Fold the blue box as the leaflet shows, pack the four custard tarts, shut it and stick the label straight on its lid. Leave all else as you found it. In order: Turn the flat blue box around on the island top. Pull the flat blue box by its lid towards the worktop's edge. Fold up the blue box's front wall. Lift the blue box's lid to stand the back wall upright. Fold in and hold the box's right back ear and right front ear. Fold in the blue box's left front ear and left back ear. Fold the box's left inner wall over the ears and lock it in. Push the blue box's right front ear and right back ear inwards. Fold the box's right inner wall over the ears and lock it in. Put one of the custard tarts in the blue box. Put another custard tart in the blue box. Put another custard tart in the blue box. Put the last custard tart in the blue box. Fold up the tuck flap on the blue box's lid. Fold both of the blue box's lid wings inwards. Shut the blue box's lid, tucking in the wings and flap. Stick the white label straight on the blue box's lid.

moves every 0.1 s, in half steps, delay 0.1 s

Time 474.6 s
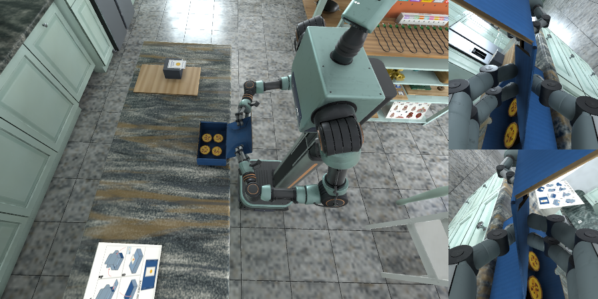C563 R532725401478515404440420501004t500489643i512512644m488510644e622696460 L530725364484515598560580498007t500512642i512487644m488489645e617696301

R479476500499500462500t500510496i500493498m500489496 L477476499501500462500t500493498i500505499m500509497
R476480500499500462500t500512495i500492497m500488495 L476478500500500463500t500494499i500503500m500507498
R476480500499500462500 L476480500499500462500
R475482502499500462500 L475480502499498462500i500503499m500507498
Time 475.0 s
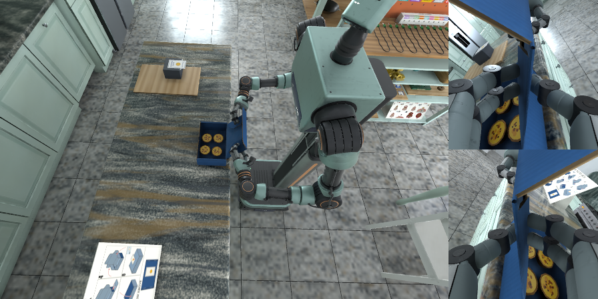C563 R527721402483519403420440502004t500490644i512511644m488510645e616697462 L525721364489519597580560497004t500511643i512489644m488491645e611697300

R473484501499500462500 L473482501499498462500t500493498i500504499m500508498
R473486501499500462500 L472484502500500460500i500505498m500509497
R472488499499500462500 L472488502500500460500
R470490501499500462500 L472490502500500463500t500491497i500506498m500510496
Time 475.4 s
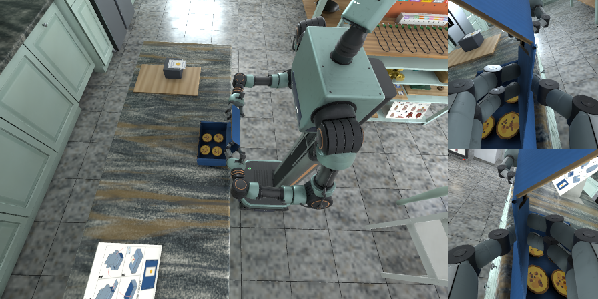C563 R521718402489523403407464503003t500490644i512511644m488510645e608700462 L520718364494523597594535497004t500511644i512490645m488491646e603699301

R470492501499500462500 L469490502499500462500t500490496i500507498m500511496
R470494501500500460500t500511495i500491496 L469492502499500462500t500488495i500508497m500512495
R472496499500500460500 L470496501499500462500t500490495i500507497m500511495
R472498499499500462500 L472498502499500462500t500488495i500508497m500512495
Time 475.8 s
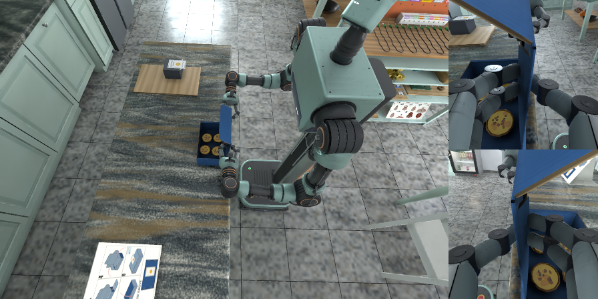C563 R514716402496524403400493503003t500490644i512511644m488510645e598702460 L513716364501524597600507497003t500511644i512490645m488491646e593701303

R472500499500500463500 L472500502500500463500t500488494i500508496
R470502501500500463500 L472502502500500463500t500487494i500509496m500513494
R472506499499500462500 L472504502499500462500
R472508499499500462500 L472506502499500462500
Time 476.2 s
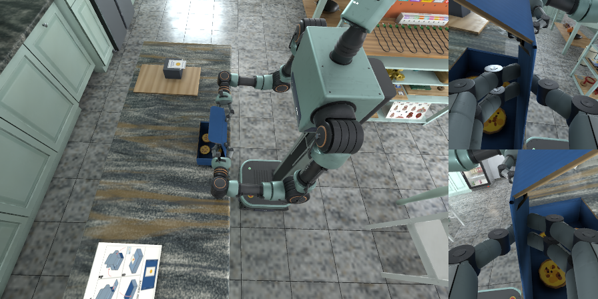C563 R508717402503524403402521503003t500490644i512511644m488510645e587702458 L506717365508523597598479497003t500511644i512490645m488491646e583702306

R473510501500500463500 L472508502499500462500
R473512501500500463500 L473510503497500463500
R474514499500500463500 L475512502497500463500
R476514500499500462500 L475514502499500462500
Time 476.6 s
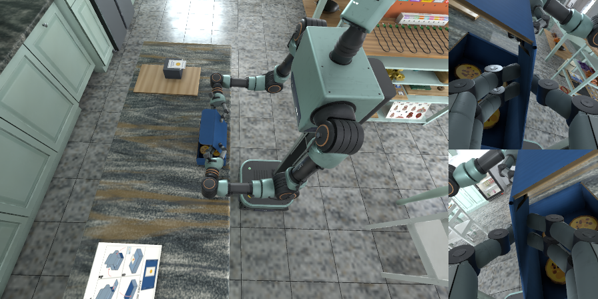C563 R501719403509521403412547502003t500490644i512511644m488510645e577701456 L500719365515521597588453497003t500511644i512490645m488491646e572701309

R479514500499502467500 L480514501499500467500
R498502499500502494500 L499500502500500494500
R520488499502500523500 L520486501500498524500
R533480499501500538500t500511496i500490496m500489496 L534480500501498538500
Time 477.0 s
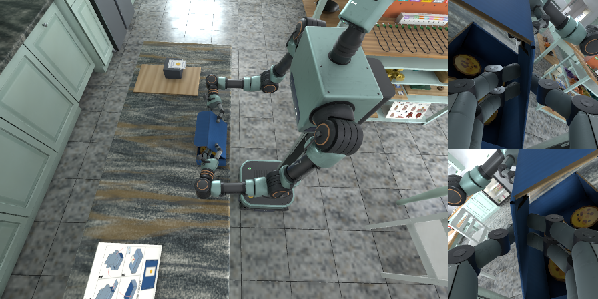C563 R499721403511519403419558502003t500489644i512510644m488509645e571700454 L497721365517520596581442497003t500511644i512490645m488491646e566699311

R535480499502500541500 L537480500501500538500
R534486498502500541500 L531484501501500538500
R531488498500500540500 L528488501503500539500
R531488498500500540500 L531488501503500539500
